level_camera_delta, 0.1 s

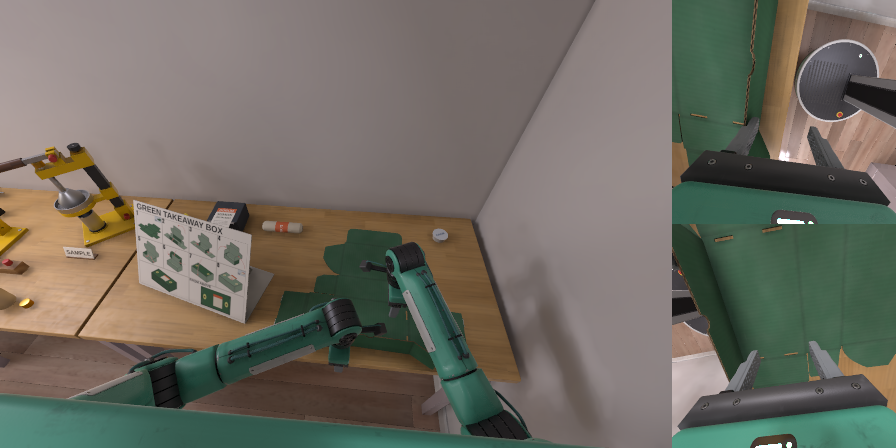R 165 750 379, 1 100 0, 11 0 99, 72. L 11 781 246, 0 100 0, -11 0 -99, 72. Base. Camera 1732, 0 74 67, 100 0 0

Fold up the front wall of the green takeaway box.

R500484458499500500500 L488502471499500500500
